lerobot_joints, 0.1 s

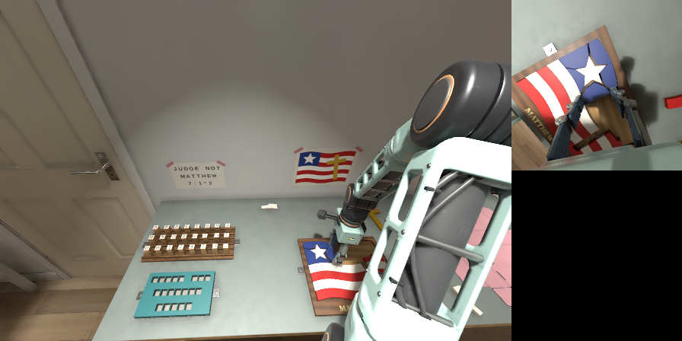R joints 32 27 9 127 -9 26 -97, 378 -155 842, 0 0 -100, 99 -15 0, 62. Torso joints 341. Base. Camera 7 135 1491, 80 0 -60, 0 -100 0
{"j1.pos": 31.7, "j2.pos": 27.3, "j3.pos": 8.8, "j4.pos": 126.7, "j5.pos": -9.2, "j6.pos": 26.4, "j7.pos": -96.7, "grip.pos": 45, "t1.pos": 340.7, "forward.pos": 0.0, "left.pos": 0.0, "turn_left.pos": 0.0}

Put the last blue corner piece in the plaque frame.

{"j1.pos": 31.2, "j2.pos": 27.0, "j3.pos": 8.8, "j4.pos": 127.5, "j5.pos": -9.3, "j6.pos": 25.9, "j7.pos": -96.1, "grip.pos": 37, "t1.pos": 340.7, "forward.pos": 0.0, "left.pos": 0.0, "turn_left.pos": 0.0}
